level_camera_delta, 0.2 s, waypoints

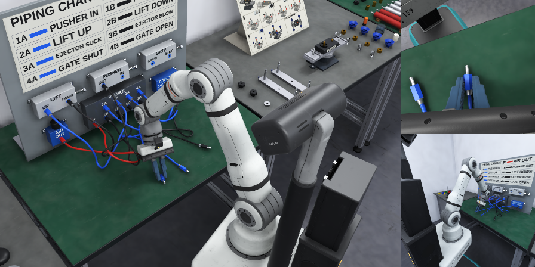R -84 1207 1044, 22 87 -44, -90 0 -44, 13. Base. Camera 1222, 3 69 72, 100 -4 0

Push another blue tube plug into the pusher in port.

R500493501500500500488 B500500500
